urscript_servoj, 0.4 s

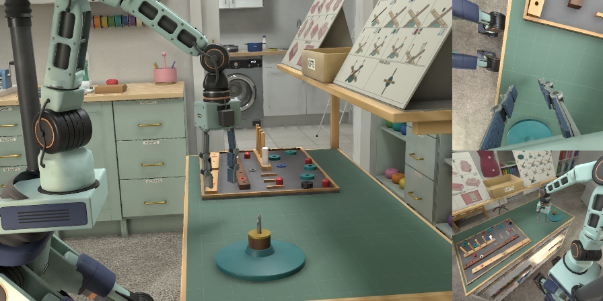R joints 40 10 30 119 -6 52 57, 407 -84 856, 0 0 -100, 90 44 0, 52. Torso joints 200. Base. Camera 336 -1324 1204, 7 97 -22, 100 -8 -4
servoj([0.7040, 0.1781, 0.5283, 2.0806, -0.1114, 0.9104, 0.9962])
rq_move(158)
set_torso([0.200])
set_base([0.000, 0.000, 0.0000])

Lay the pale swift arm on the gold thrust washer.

servoj([0.5166, 0.1786, 0.6039, 2.1034, -0.1230, 0.8963, 1.4056])
set_base([0.000, 0.000, -0.0001])
